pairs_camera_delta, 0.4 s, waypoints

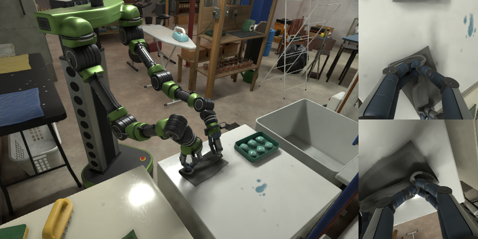R 45 203 944, -5 81 58, -98 8 -20, 0, tips 0 -12 145, 12 3 147, -12 3 146. L 179 159 1012, 20 94 27, 25 21 -94, 0, tips 0 10 145, 12 -4 146, -12 -4 147. Camera 744, 5 -82 -58

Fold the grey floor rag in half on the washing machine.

R: position x=+0 y=+0 z=+0 grip=+41 thumb thumb_x=+0 thumb_y=-17 thumb_z=+1 index index_x=+0 index_y=+25 index_z=+0 middle middle_x=+0 middle_y=+26 middle_z=+0 | L: grip=+41 thumb thumb_x=+0 thumb_y=+18 thumb_z=+0 index index_x=+0 index_y=-23 index_z=+0 middle middle_x=+0 middle_y=-25 middle_z=+0
